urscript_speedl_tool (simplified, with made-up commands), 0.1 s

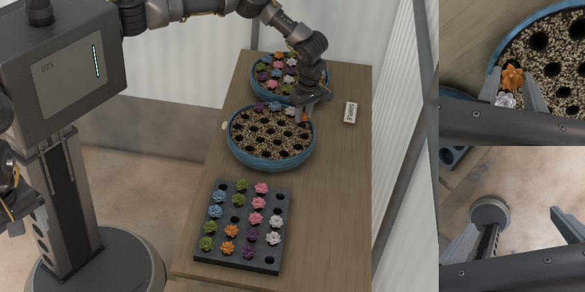R -352 804 588, 0 100 0, -64 0 -77, 110. L 305 1191 1415, 0 100 0, -84 0 -55, 32. Base. Camera 1289, 1 69 73, 100 -2 0

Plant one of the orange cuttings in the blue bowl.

right: speedl(in_tool([0.000, 0.000, 0.000, 0.00, 0.00, 0.00]), a=5)
right: rq_move(0)
left: speedl(in_tool([0.001, 0.000, 0.035, 0.00, 0.00, 0.00]), a=5)
left: rq_move(183)
set_base([0.000, 0.000, 0.00])
